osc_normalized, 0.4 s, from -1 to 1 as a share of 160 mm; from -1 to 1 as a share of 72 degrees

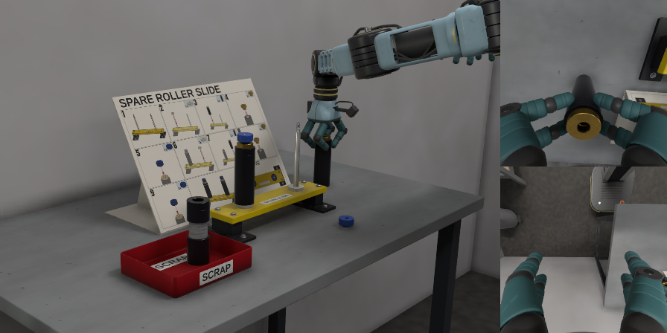R 368 -301 316, 0 0 -100, 0 100 0, 112, tips 19 -66 131, 19 66 131, -19 66 131, -19 -66 131. L 579 57 89, 0 0 -100, -5 100 0, 20, tips 19 18 108, 19 -18 108, -19 -18 108, -19 18 108. Base. Camera -435 1472 523, 64 -72 -27, -74 -67 2

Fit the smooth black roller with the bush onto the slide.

[0.000, 0.000, 0.000, 0.000, 0.000, 0.000, -1.00, 0.000, 0.000, 0.000, 0.000, 0.000, 0.000, 0.000, 0.000, 0.000, 0.000, 0.000, 0.000, -0.001, 0.016, 0.176, 0.000, 0.000, 0.000, 0.91, 0.000, 0.000, 0.000, 0.000, 0.000, 0.000, 0.000, 0.000, 0.000, 0.000, 0.000, 0.000, 0.000, 0.000, 0.000]
